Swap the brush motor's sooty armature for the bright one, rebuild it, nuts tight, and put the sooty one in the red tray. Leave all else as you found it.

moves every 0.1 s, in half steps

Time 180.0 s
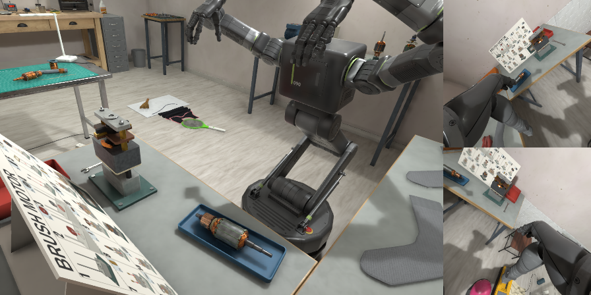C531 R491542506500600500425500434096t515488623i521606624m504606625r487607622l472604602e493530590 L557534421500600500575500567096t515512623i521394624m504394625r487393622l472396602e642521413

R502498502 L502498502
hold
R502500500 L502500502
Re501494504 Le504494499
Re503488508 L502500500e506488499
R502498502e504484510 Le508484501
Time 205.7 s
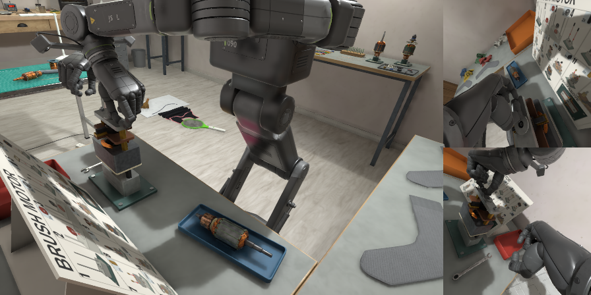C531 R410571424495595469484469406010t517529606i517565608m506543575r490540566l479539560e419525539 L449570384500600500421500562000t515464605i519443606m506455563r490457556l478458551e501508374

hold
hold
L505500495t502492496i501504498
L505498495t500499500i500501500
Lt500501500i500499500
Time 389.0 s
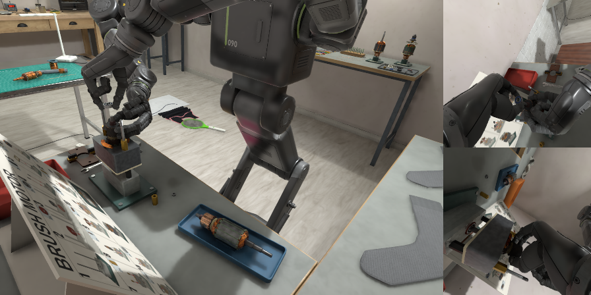C531 R442577393447517417584500446025t514524624i524564625m506564625r490543556l478542551e408528501 L441561392500600500600500509004t516464623i515435625m507455563r490457556l478458551e528487353

L502498500
hold
Lt503462478i510547471
hold
hold
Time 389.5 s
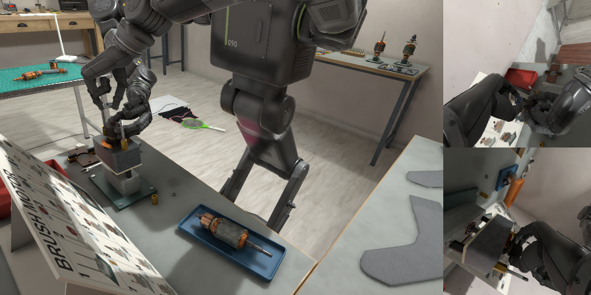C531 R442577393447517417584500446025t514524624i524564625m506564625r490543556l478542551e408528501 L440561392500600500600500509004t514464623i515435625m507455563r490457556l478458551e528487353

L502496500t506468484i508540479m500499500
L502494500t509475489i506534484
Lt511480493i504530488
Lt511481494i504526490
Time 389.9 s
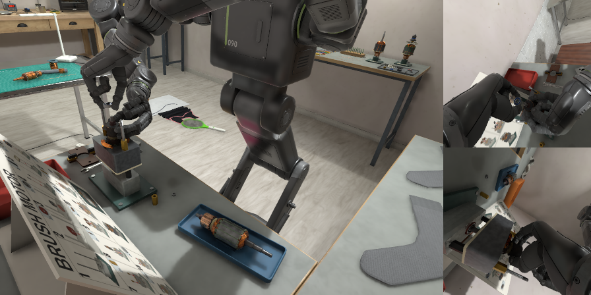C531 R442577393447517417584500446025t514524624i524564625m506564625r490543556l478542551e408528501 L440560392500600500600500509006t510466623i516438625m507455562r490457556l478458551e528487353

Lt508480493i503523491
Lt507479493i502520492
Lt505480493i503519493
Lt503480494i503518494
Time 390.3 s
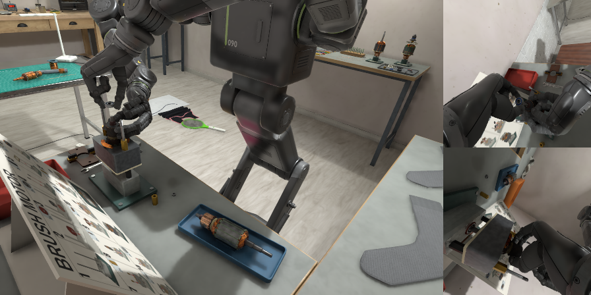C531 R442577393447517417584500446025t514524624i524564625m506564625r490543556l478542551e408528501 L440560392500600500600500509007t515469624i517438625m507455563r490457556l478458551e528487353

Lt502481494i501517494
Lt502482494
Lt502483494
Li503517494
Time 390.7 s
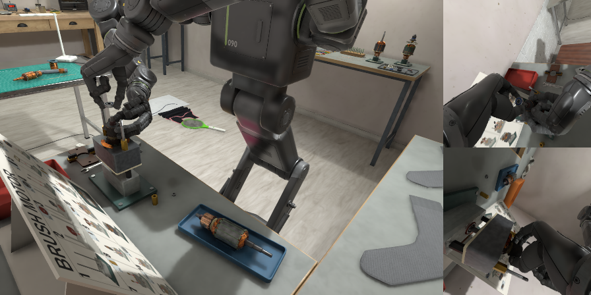C531 R442577393447517417584500446025t514524624i524564625m506564625r490543556l478542551e408528501 L440560392500600500600500509007t516468624i515438625m507455563r490457556l478458551e528487353

hold
Rt503515497i498493498m500493498 L511496494500504500500
Rt499500500i500499500m500499500 L528494483500508500500
Rt500499500i500501500m500501500 L550490468500514500500e554492473
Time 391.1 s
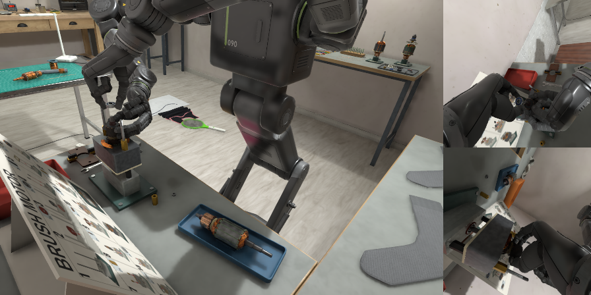C531 R442577393447517417584500446026t514523624i523565625m506565625r490543556l478542551e408528501 L441560392500600500600500508007t516468624i516438625m507455563r490457556l478458551e531487352

Rt501499500i501502500m500502500 L571492452500516500500e581494463
Rt501499500i500502500m500502500 L582506444500504500500e583502464
Rt501498500i500503500m500503500 L584534444500482500500
Rt501496500i500506500m500506500r500498504l500499503 L573560452500462500500
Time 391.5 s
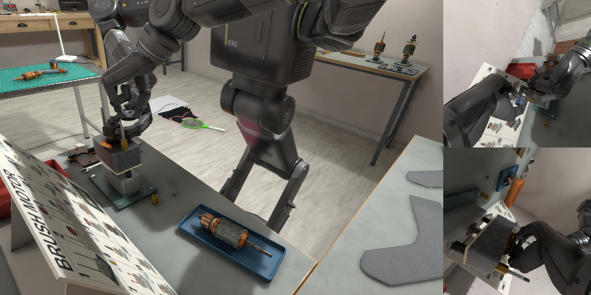C531 R442578393447517417584500446032t514520625i524567625m506567626r490543556l478542551e408528501 L456562381500600500600500505007t516468624i516438625m507455563r490457556l478458551e546488345

Rt501497500 L563582462500452500500
R500496502504500497500t501500500r500498507l501498506 L545594475500456500500
R500494502509500494500t500502500r500500504 L526600486500470498500e486566488
R500492502520500489500r500500504l500500503 L510600496500484498500e475568494
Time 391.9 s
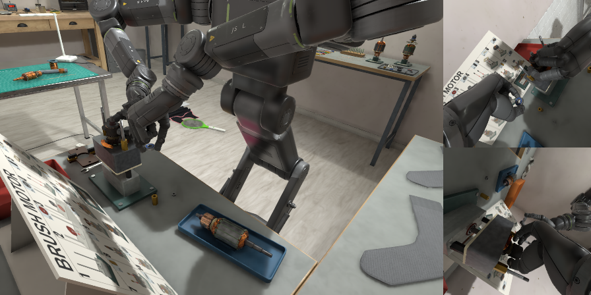C531 R442577393448520417584500446039t515519624i524572625m506573626r490541562l479539556e408527501 L466579375500600501595500532007t516468624i516438625m507455563r490457556l478458551e549499341

R500488502529500481500r500500502l500500502 L502600502498494500500e473570498
R500488500535500476500t500501500r500500502l500500502 L499598506e476576500
R500488498539500476500r500500502 L499596506e476572504
R499490496541500475500 L499584504
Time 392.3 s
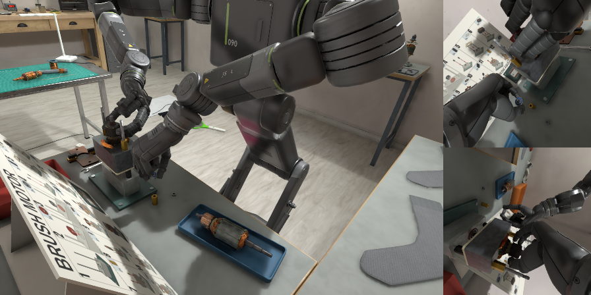C531 R441577393452545424584500446037t515520625i524572625m506573626r490541565l478539559e407514498 L465599376500600500594500535007t516468624i516438625m507455563r490457556l478458551e544513341

R499492496541500475500r500499501 L500564502
R500490498535502476500 L502538502
R500492498525502482500
R502494500517500489500 L502502502
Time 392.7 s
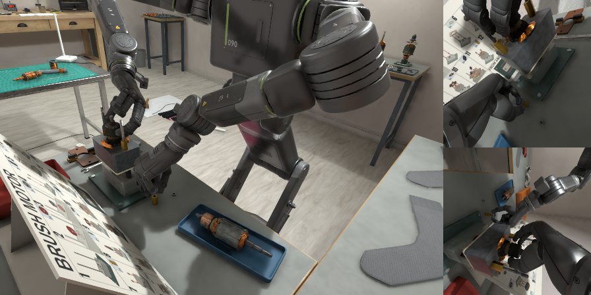C531 R441576393461568438584499446037t515520625i524572625m506572625r490540566l478539559e409498491 L465609376500600500594500535007t516468624i516438625m507455563r490457556l478458551e542521341

Rm500501500
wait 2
Rm501501500
L502498500
hold
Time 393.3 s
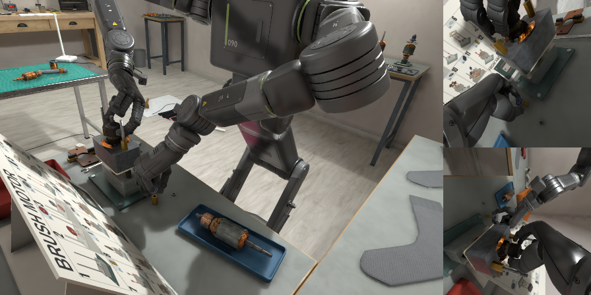C531 R441576393462570440584500446038t515520625i524572625m507574625r490540566l478539559e410495489 L465609376500600500594500535007t516468624i516438625m507455563r490457556l478458551e542521341

hold
Rm499500500
hold
R500500502
hold
Rm500499500
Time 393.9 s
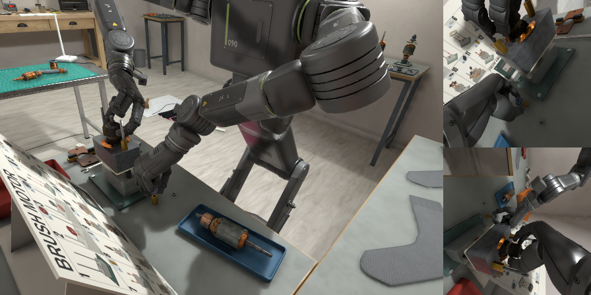C531 R441577393462570440584500446037t515520625i524572625m506573625r490540566l478539559e409495489 L465609376500600500594500535007t516468624i516438625m507455563r490457556l478458551e542521341

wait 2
L504504501504500499500
L507508503508500499500
L507510503
L502508502
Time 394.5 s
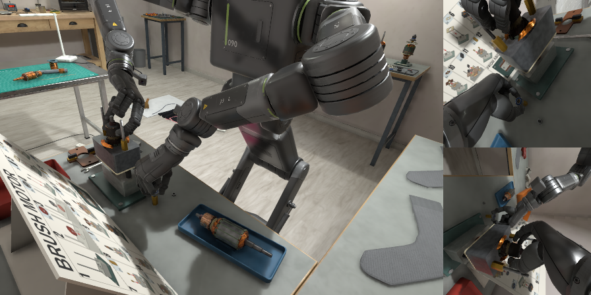C531 R441577393462570440584500446037t515520625i524572625m506573625r490540566l478539559e409495489 L466610376500600503594498535007t516468624i516438625m507455563r490457556l478458551e543522341

L502506502
Rm500501500
L502498502
hold
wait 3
